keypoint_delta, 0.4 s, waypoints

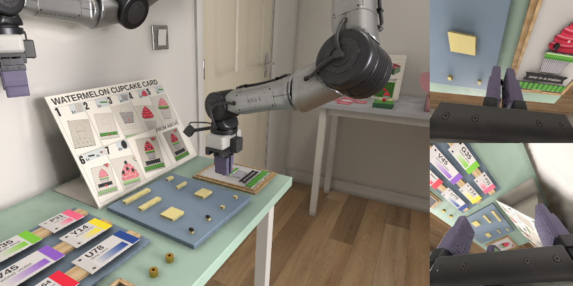R -415 109 673, 0 100 0, -57 0 82, 94. L 22 349 795, 0 100 0, 55 0 84, 7. Base. Camera 417, 0 33 94, 100 0 0

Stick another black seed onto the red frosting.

R500500500 L514511605496500494504500506 B500500500
